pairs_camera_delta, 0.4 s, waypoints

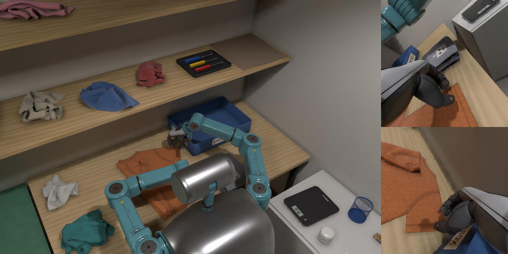R -77 99 1817, -3 76 65, -90 -31 32, 27, tips 15 26 125, 21 68 125, 4 68 125. L 44 292 1613, -4 76 64, -71 43 -56, 27, tips 15 -26 124, 21 -68 125, 4 -68 125. Base. Camera 1311, 4 -76 -65

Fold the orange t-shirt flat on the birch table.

R: position x=+0 y=+27 z=+24 rotation rx=+0.1 ry=+0.0 rz=+0.1 grip=-1 thumb thumb_x=+0 thumb_y=+0 thumb_z=+0 index index_x=+0 index_y=+0 index_z=+0 middle middle_x=+0 middle_y=+0 middle_z=+0 | L: position x=+0 y=+19 z=+17 rotation rx=+0.1 ry=+0.0 rz=+0.0 grip=+1 thumb thumb_x=+0 thumb_y=+0 thumb_z=+0 index index_x=+0 index_y=+0 index_z=+0 middle middle_x=+0 middle_y=+0 middle_z=+0 | base forward=+0 left=+0 turn_left=+0.0
